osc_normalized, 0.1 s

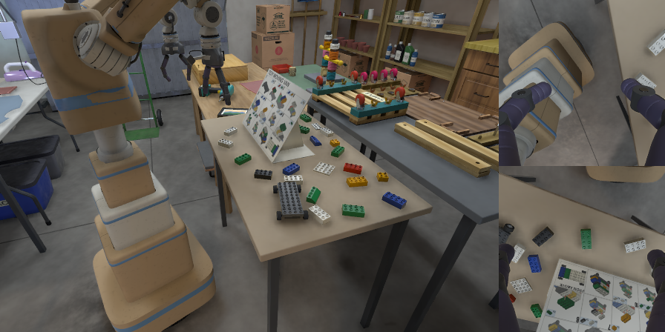R 319 -264 305, 0 -1 -100, 0 100 -1, 126, tips 0 -74 146, 0 74 147. L 347 128 275, 0 -1 -100, 85 -53 1, 68, tips 0 47 147, 0 -38 146. Base. Camera -104 -1068 604, 47 70 -54, 82 -58 -3

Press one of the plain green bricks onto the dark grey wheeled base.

[0.000, -0.003, -0.001, 0.000, 0.000, 0.000, -1.00, 0.000, 0.000, 0.000, 0.000, 0.000, 0.000, 0.000, -0.002, 0.000, 0.000, 0.000, 0.000, -0.19, 0.000, 0.000, 0.000, 0.000, 0.000, 0.000, 0.000, 0.000, 0.000]
